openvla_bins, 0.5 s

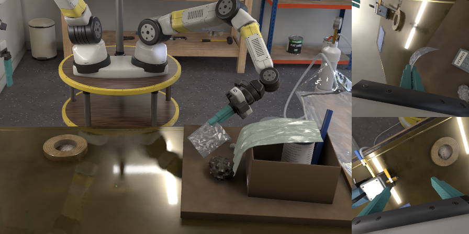R -627 -125 1613, -4 89 46, 99 10 -11, 110. L 135 21 1711, -80 60 -4, 47 66 58, 2. Camera 949, 4 -89 -46

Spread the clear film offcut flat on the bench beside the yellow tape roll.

128 128 128 128 128 128 255 115 123 121 128 128 128 0
